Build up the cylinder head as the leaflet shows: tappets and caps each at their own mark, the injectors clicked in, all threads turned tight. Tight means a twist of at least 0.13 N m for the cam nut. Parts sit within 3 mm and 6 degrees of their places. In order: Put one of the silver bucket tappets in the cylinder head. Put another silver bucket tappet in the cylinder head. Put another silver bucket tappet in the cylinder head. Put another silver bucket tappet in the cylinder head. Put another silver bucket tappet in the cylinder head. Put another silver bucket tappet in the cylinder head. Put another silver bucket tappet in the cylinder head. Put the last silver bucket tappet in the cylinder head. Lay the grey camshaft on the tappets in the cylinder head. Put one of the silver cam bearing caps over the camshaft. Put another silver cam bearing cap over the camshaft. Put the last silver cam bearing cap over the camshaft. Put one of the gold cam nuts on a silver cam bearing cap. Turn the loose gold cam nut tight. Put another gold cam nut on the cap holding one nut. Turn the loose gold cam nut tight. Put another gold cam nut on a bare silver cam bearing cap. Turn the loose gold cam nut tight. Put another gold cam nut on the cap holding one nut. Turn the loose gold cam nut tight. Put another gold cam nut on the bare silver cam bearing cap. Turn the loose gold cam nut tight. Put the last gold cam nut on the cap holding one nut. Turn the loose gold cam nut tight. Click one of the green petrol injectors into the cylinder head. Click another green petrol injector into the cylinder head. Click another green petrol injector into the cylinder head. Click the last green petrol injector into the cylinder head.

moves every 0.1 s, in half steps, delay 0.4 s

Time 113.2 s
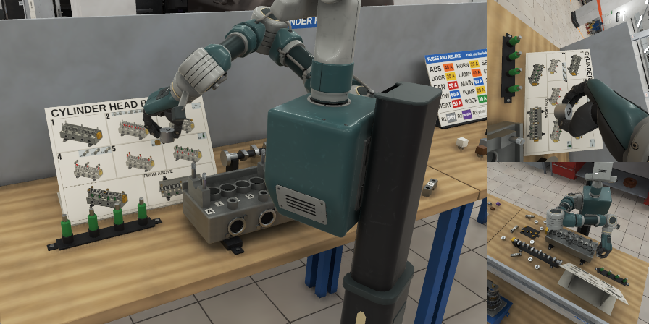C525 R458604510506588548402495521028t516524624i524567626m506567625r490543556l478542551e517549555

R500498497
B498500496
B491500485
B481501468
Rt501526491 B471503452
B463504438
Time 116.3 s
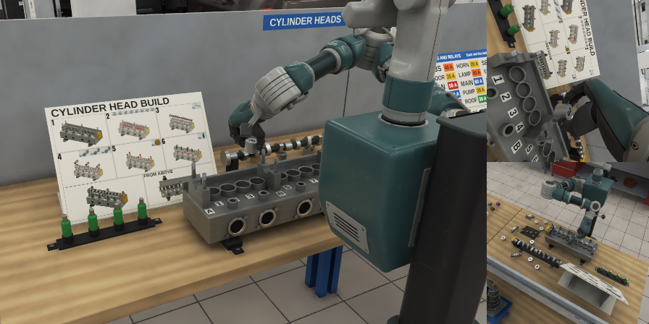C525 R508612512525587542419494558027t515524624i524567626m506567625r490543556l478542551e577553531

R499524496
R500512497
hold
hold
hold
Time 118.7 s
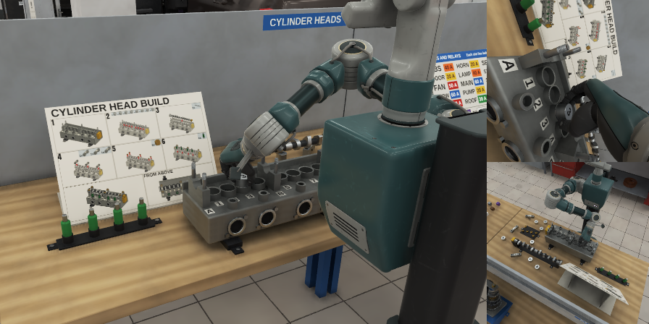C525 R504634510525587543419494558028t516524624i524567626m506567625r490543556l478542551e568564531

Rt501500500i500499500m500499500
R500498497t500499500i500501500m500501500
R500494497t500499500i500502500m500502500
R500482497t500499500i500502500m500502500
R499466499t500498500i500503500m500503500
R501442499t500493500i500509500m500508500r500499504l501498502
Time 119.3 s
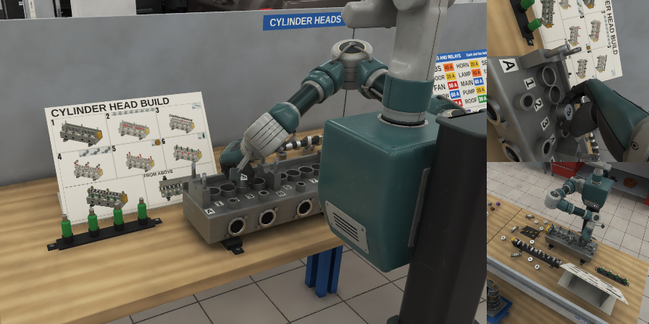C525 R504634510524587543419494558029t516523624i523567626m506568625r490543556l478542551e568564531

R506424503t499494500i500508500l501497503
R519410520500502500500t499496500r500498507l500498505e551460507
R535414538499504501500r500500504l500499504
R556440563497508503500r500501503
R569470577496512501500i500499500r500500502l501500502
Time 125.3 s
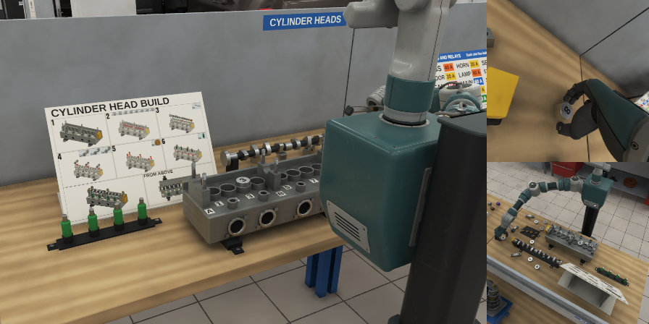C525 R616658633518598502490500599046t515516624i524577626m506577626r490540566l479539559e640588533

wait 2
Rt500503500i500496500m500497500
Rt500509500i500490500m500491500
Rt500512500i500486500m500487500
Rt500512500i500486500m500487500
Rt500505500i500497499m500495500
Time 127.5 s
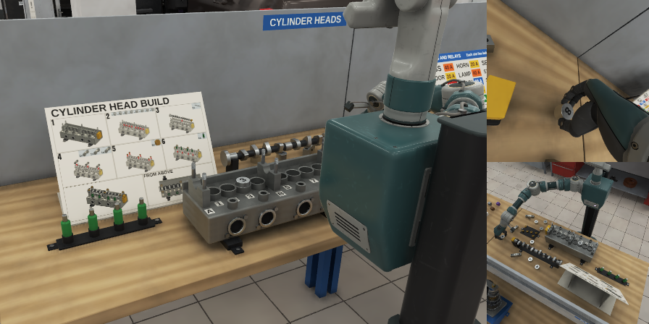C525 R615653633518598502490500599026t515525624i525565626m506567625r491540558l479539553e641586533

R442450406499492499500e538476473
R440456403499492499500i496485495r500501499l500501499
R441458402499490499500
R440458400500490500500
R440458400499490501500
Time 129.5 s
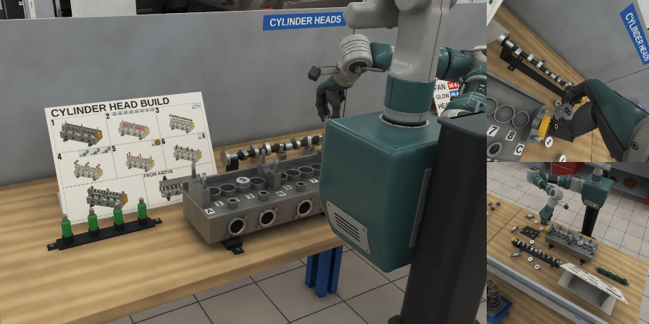C525 R561606548516598507463500593027t516524625i524566626m506566625r490542556l478542551e647565527

R499562496e500528506
R497542497
R497526497
R499512499
hold
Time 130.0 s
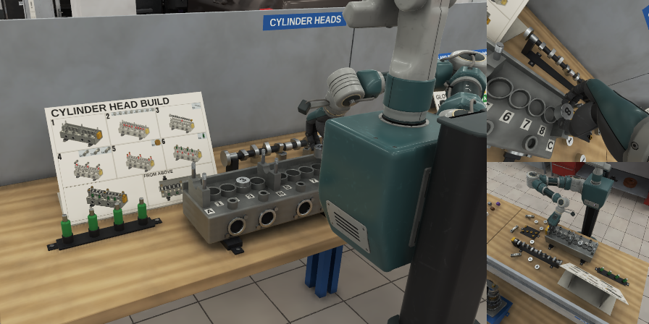C525 R556625540516598507461500592027t515524624i524566626m506566625r490542556l478542551e639568532

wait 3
R500498497
hold
hold
R499498499
hold
hold
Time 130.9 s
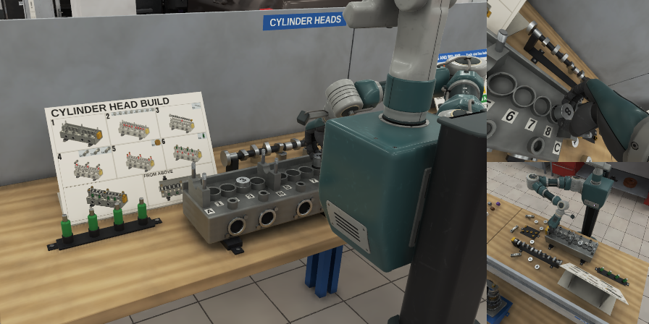C525 R556630540516598507461500592027t515524624i524566626m506566625r490543556l478542551e638571533

hold
R499504493
R496510490
R496514490
R497514494
R499514496
R500512497
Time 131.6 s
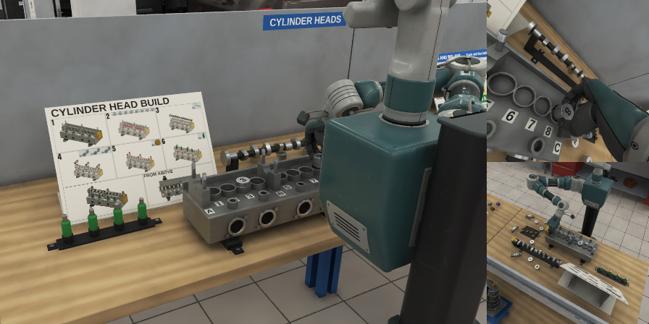C525 R556631539516598507461500592027t515524624i524566626m506566625r490543556l478542551e638572533

hold
hold
Rt502521494i498488497m500491497
Rt500507499i499496499m500497499
R499500496t500499500i500501500m500501500
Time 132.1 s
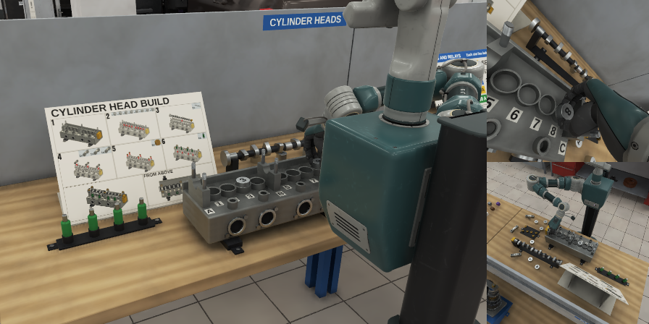C525 R556634539516598507461500592027t515524624i524565626m506566625r490543556l478542551e637573534

R500498497t500499500i500501500
R500486497t500499500i500502500m500502500
R500468497t500498500i500502500m500502500
R499442496t500495500i500507500m500506500r500499501l500499501
R503422497t500493500i500510500m500509500r500497503
R512406508t501495500r500498506l500499504
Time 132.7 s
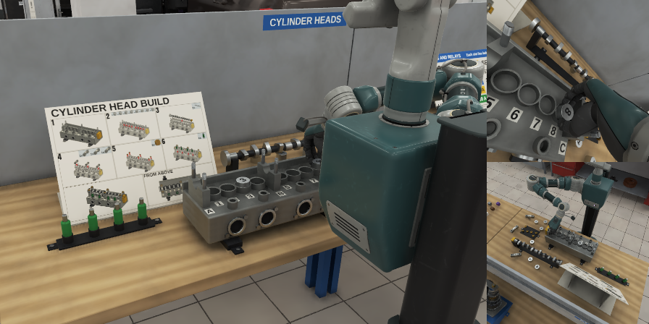C525 R556634539516598507461500592031t514522625i524567626m505568626r490543556l478542551e637573534

R530406521499502501500t501498500m501504500l501499504
R554436540498504504500i500501500r500500503l501499506
R576478555498504507500r500500502
R588516562497504508500t500501500r500500502l500499504
R590536558497504508500l500500502
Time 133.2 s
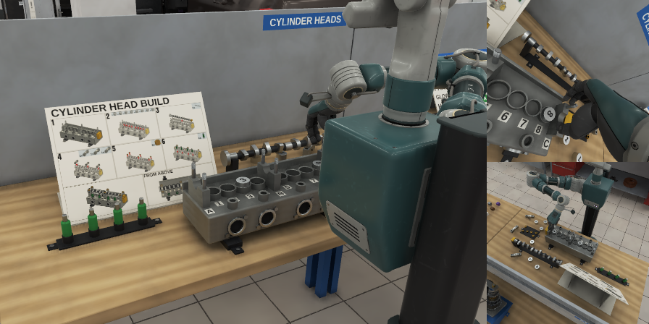C525 R557617540516598507461500592047t515516625i524577626m506577626r490540560l478540553e640567531

R590546547498506507500r500500502
R594550536498506507500r500500502
R598550520498506507500
R603550508498504507500
R604548494498504507500r500500501
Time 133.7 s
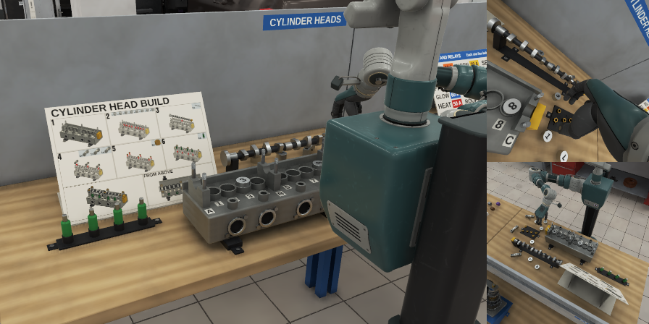C525 R577616554510599503464500593046t515516625i524578626m506578626r490540564l478539559e661574518

R601546485498504507500e558540383
R594542481498504507500e543540388
R581540482500504506500
R558540486
R539542491
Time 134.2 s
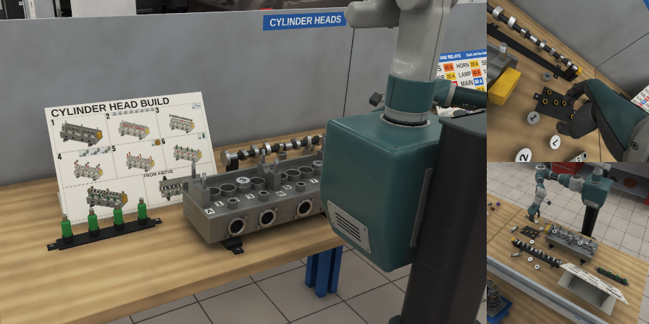C525 R603629557503600501468500595046t515516625i524578626m506578626r490540566l478539559e680584495

R519532496
R507524499
hold
R499504499
hold
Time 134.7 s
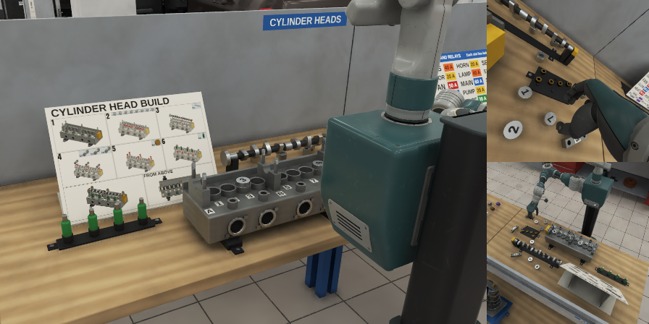C525 R619639554500600500470500595046t515516625i524578626m506578626r490540566l478539559e687591474

hold
R497510497
R497526494
R497546494499500501500
R497558494e500500503
R496558496e498504507
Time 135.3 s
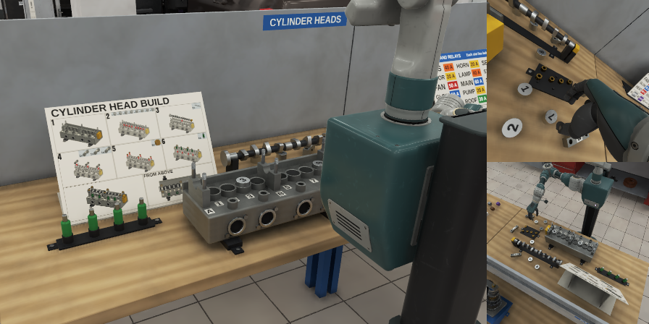C525 R620642554500600500470500595046t515516625i524578626m506578626r490540566l478539559e687591473

R497550497
R499534499
R499522499
R497510497
hold
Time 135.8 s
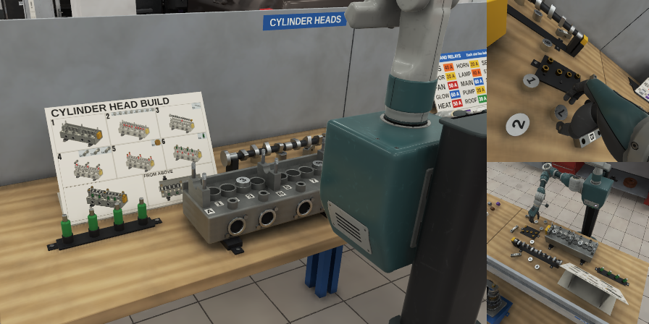C525 R619654553500600500470500595046t515516625i524578626m506578626r490540566l478539559e687590474

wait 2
Rt500503500i500496500m500496500
Rt500509500i500490500m500491500
Rt500512500i500486500m500487500
Rt500512499i500486499m500487499
Rt500499499i500497499m500494499
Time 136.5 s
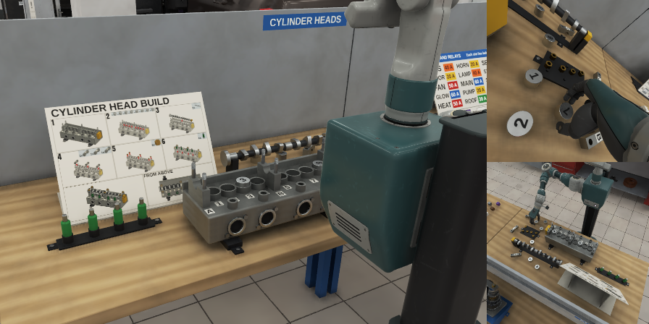C525 R619658553500600500470500595046t515516625i524578626m506578626r490540566l478539559e687590475

Rt501508498i499495498m500498498
Rt502519495i498492497m499495497r500500497l501500498
Rt503529492i498488497m499491496
Rt503529491i498486496m499489496l501500497
R499498499r500500497
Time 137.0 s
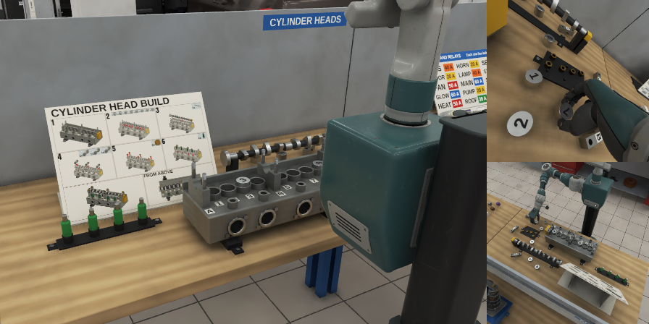C525 R619658553500600500470500595029t515522625i525566626m507566626r490540566l478539559e687590475

R499496499t503526492l500500498
R499494499r500500497l500500498
R499490499r500500497l500500498
R499480499
R499464499r500501497l500501498
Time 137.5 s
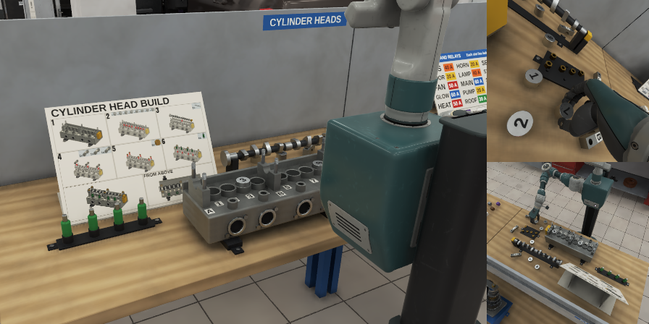C525 R619658553500600500470500595027t515525624i524567626m506567625r490540563l479540556e687590475

R499442496
R496422496e500508489
R486404494r499501498l500501498e500508497
R473394492500498500500e497504514
R454396486500494500500e493496531
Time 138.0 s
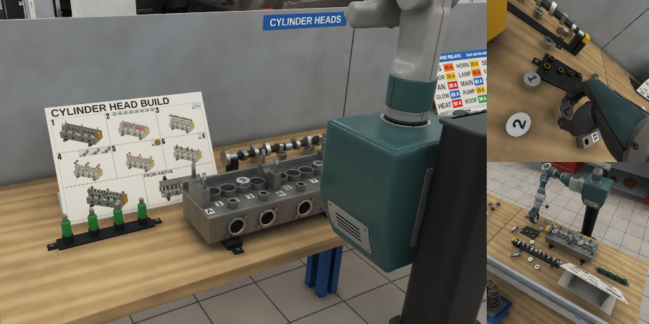C525 R619654553500600500470500595027t515525624i524567626m505566625r491540559l479540554e687590474

R436408481500492500500e485490552
R416426477501492499500r500502500e479480571
R403444473499492499500e473474585
R395452472499492499500
R392456469500490500500
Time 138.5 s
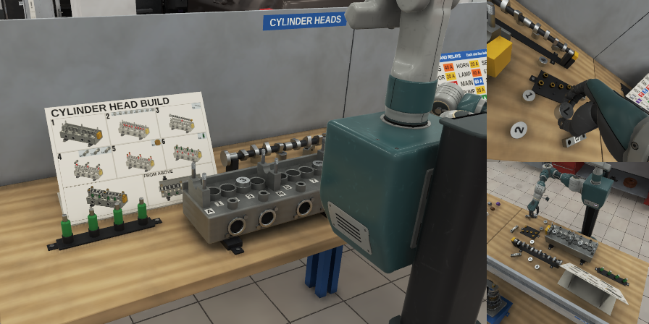C525 R615631551500600500469500595027t515525624i524567626m505566625r490542556l478541551e687591476

R392460469500490500500
R394460468499492501500
R394460468499492501500e423448588
R392460469501492501500e417442581
R392466469500492500500
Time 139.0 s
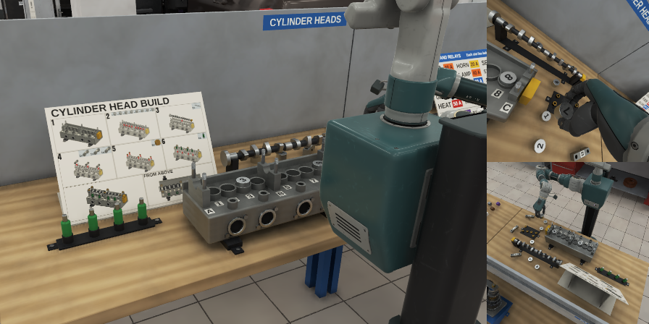C525 R591616546501600500462500592027t515525624i524567626m505566625r490543556l478541551e678583498

R394482468500492500500
R405518471500492500500
R423554476
R454578486499496501500
R479584492e483530514
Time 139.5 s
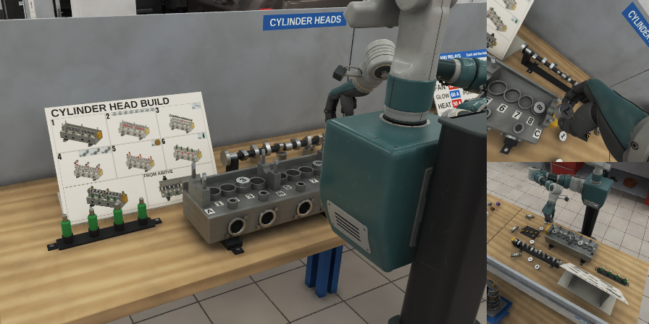C525 R564607539500600500455500590027t515525624i524567626m505566625r490543556l478541551e657569521

R496576496t502526491i497484495e500530506
R499560496501500501500e501528504
R497542497e503520503
R499526499
R500512497
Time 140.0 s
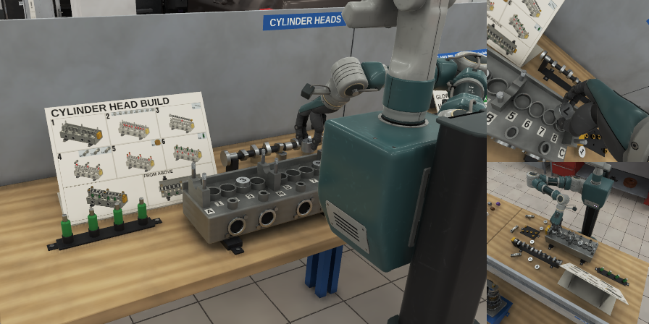C525 R547620534501600499451501587027t515525624i524567626m505566625r490543556l478541551e641570532

R500502497
hold
hold
R499504496
R499510496
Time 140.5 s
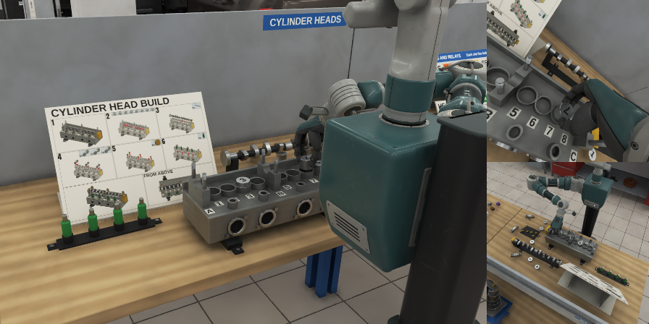C525 R547630534500600500451500587027t514525624i524567626m505566625r490543556l478541551e640574532

R499514496
R499514496
R499514496
R500512497
hold
hold
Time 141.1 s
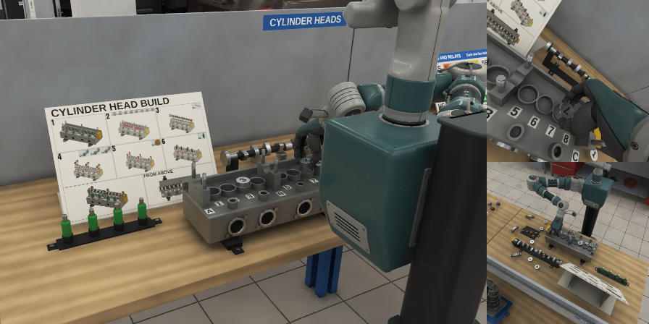C525 R547632534500600500451500587027t514525624i524567626m505566625r490543556l478541551e640575533

Rt502520495i498488497m501492498
R500502497t501507499i499496499m500497499
R500500497t500499500i500501500m500501500
R499498496t500499500i500502500
R499484496t500499499i500502500m500502500
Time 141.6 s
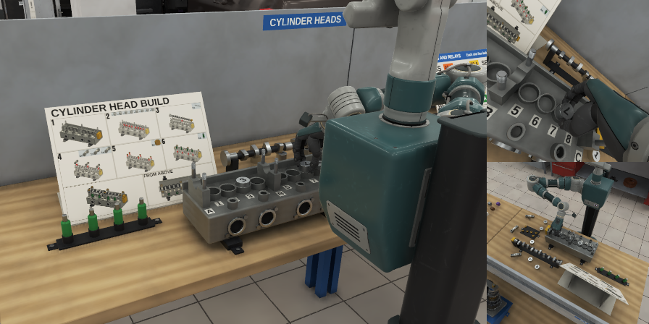C525 R547634534500600500451500587027t514525624i524567626m505566625r490543556l478541551e640576533

R500466497t500499500i500502500m500503500
R501440499t500495500i500506500m500506500r500499501l500499501
R503422503500502500500t500493500i500508499m500509500r500500503l501498503
R508412517500512500500t501495500m501507500r500499504l500498505
R516416535500524500500i500503500r500497505
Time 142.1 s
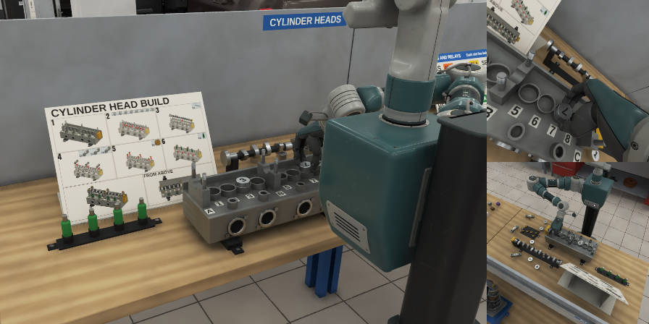C525 R547632534500600500451500587032t514522624i524569626m505568625r490543556l478541551e640576533

R525436550500536500500r500498505e509470489
R529460560500544500500r500499504l501500502
R533482568501548499500r500500504
R533494570501548499500r500500502l501500502
R534502569500548500500r500500502l500500502
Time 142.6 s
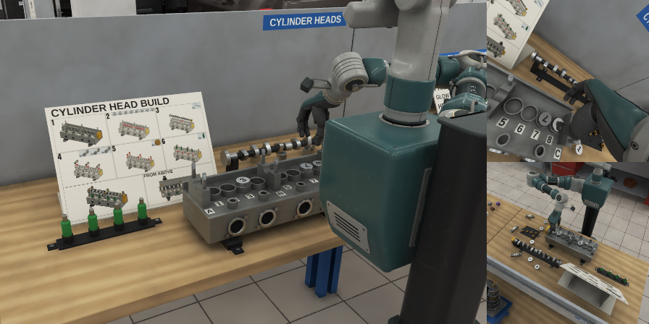C525 R549615538500600500459500591046t515516624i524577625m506577625r490542560l478539555e642568531

R534502569500548500500
R534502569500550500500l500500502
R533502570500550500500
R534508569500548500500
R533512568501548499500
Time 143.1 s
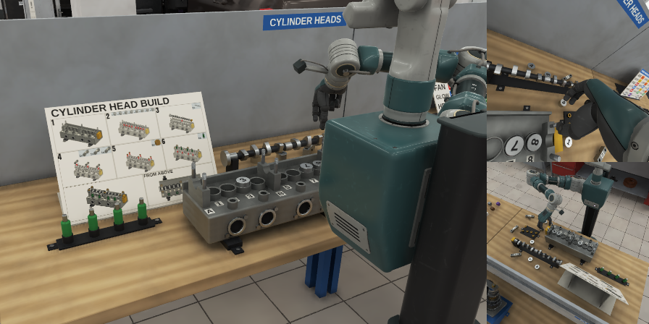C525 R559610557499600500502500600046t515516624i524577626m506577625r490540566l479539558e642566530

R532522563501548499500
R529534560501548499500
R524554552500546500500
R518570540500542500500e473524515
R512584524500530500500e478526512
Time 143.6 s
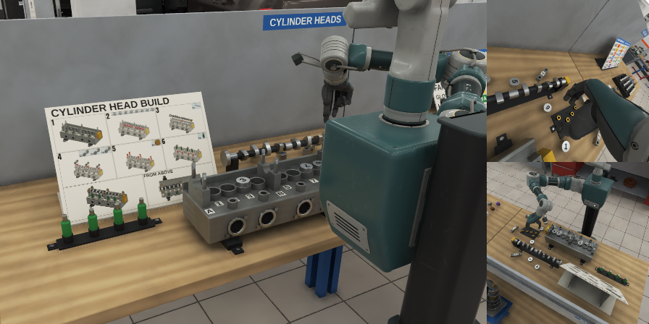C525 R568612575500600500544500590046t515516624i524577626m506577625r490541566l479539560e638567532

R505586512501516499500
R501578501
R500562497
R500542497
R497526497
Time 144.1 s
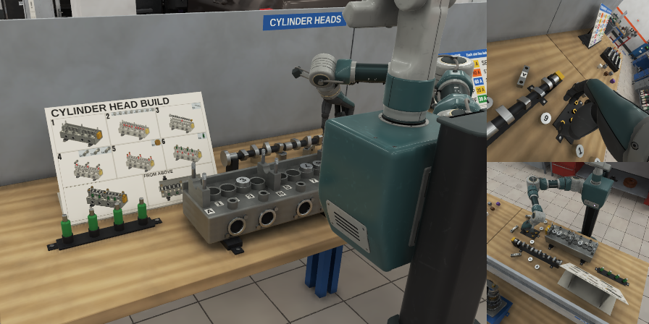C525 R573629586500600499571500570046t515516624i524577626m506577625r490541566l479539560e632572536

hold
R500502497
R500498497
hold
hold
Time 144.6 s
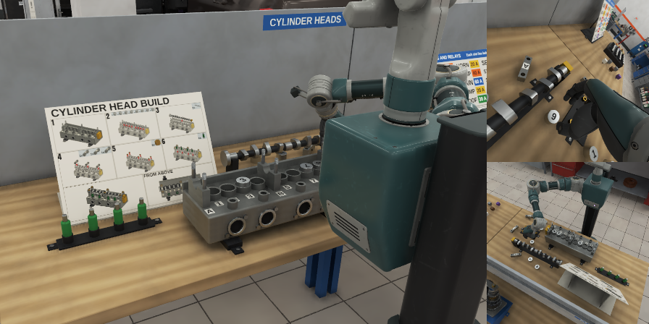C525 R573642586501600500572500570046t515516624i524577626m506577625r490541566l479539560e630578537

R500510497
R502524496
R502544496
R500556494
R500556494
R500548494
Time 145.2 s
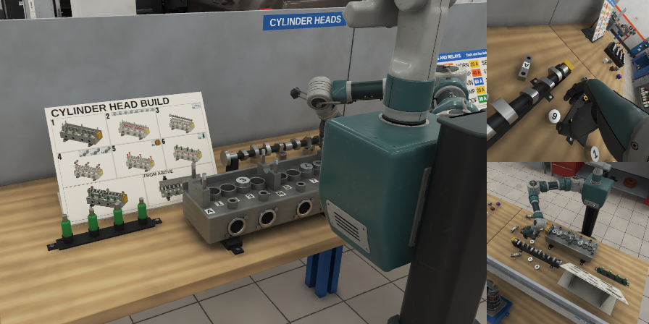C525 R573643586501600500572500570046t515516624i524577626m506577625r490541566l479539560e630578537

R500532497
R500522497
hold
hold
R497498497
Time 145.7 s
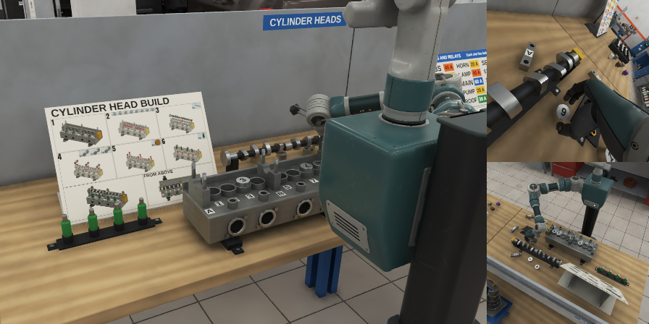C525 R574656586501600500572500570046t515516624i524577626m506577625r490541566l479539560e629583537

hold
hold
Rt500506500i500494499m500495500
Rt500511500i500488499m500489500
Rt500512500i500488500m500489500
Rt500511500i500489500m500488500
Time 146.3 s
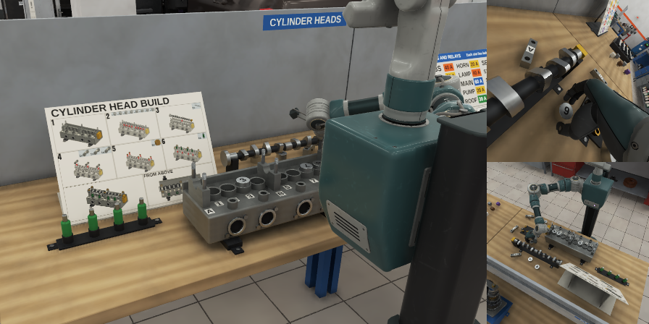C525 R574658586501600500572500570046t515516624i524577626m506577625r490541566l479539560e629585538

Rt500503499i499500500m500500499
Rt502513496i499496498m500497498r500500497l500500498
Rt503523493i498492497m499493496l501500497
Rt503524492i499488496m499490496r500500497
Rt502524493i498485496m499488496r500500497l501501497
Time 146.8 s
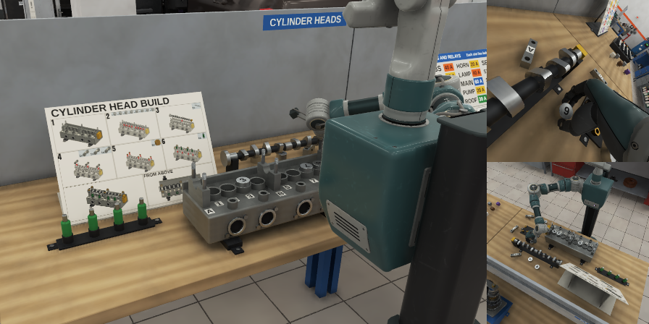C525 R574658586501600500572500570029t515523625i524567626m506567626r490541566l479539560e629585538

R500496497m500488496r500500497
R500494497l501500498
R500490497r500500497l500500498
R500484497
R500472497r500501497l500500498
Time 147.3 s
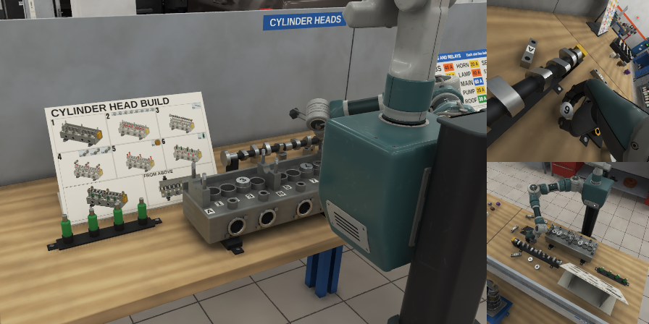C525 R574658586501600500572500570027t515526624i524569625m505567625r490541562l479540556e629585537

R500450497
R499424499r500501498l500501498
R499404499500494500500
R499390496500484500500
R497386491500472500500r499501499l500501499
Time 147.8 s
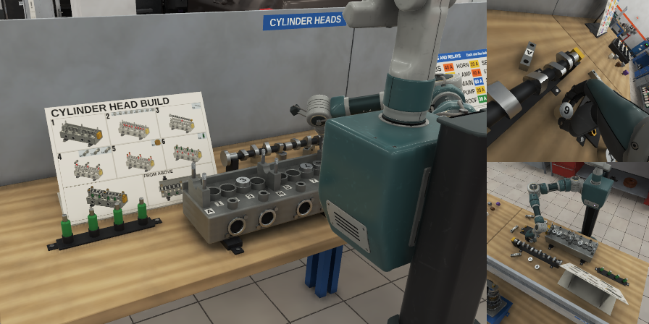C525 R574654586501600500572500570027t515525624i524568625m506567625r490541558l479540553e629583537

R495386486500460500500
R485400473500452500500e538458479
R473412454500450500500e529464481
R460434434501450499500
R450456420501452499500
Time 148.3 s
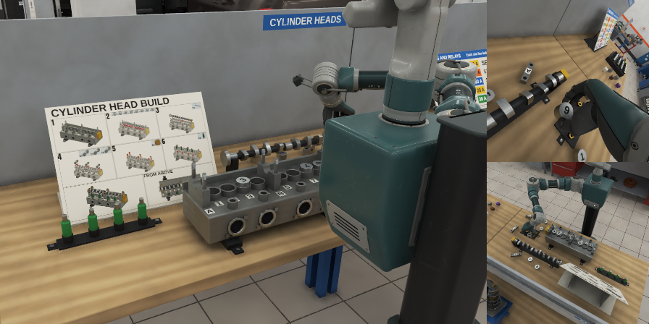C525 R573632585500600500564500577027t515525624i524568625m506567625r490542557l478541552e634575535

R446478413500452500500
R444488410500452500500
R444496407500450500500
R444498407500450500500
R444498407499450501500
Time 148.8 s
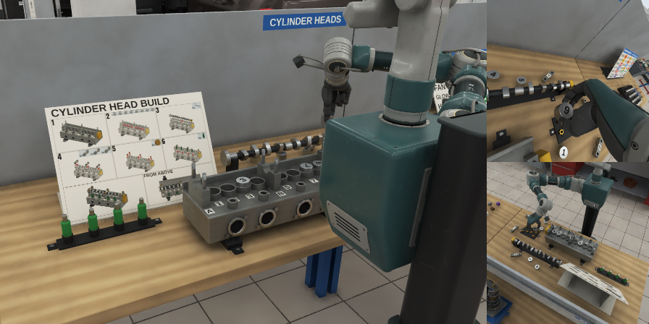C525 R565612571501600500523500597027t515525624i524568625m506567625r490542556l478542551e641567531

R444496407499452501500e486492505
R444504407500452500500e479488506
R444514407500454500500
R452536419500464500500
R464560441500480500500t501524492r500501499
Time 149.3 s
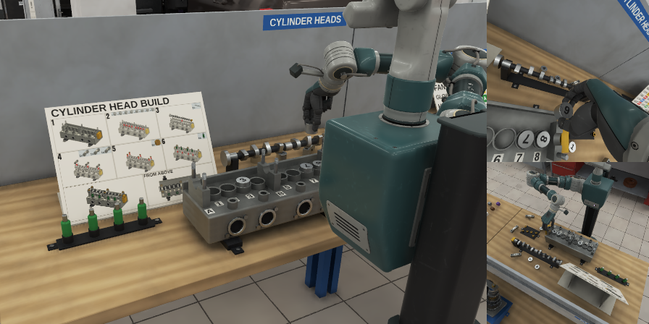C525 R550611549500600500480500598027t515525624i524568625m506567625r490542556l478542551e639566532

R479574465
R491570484499498501500
R497554494
R500536497
R500518497
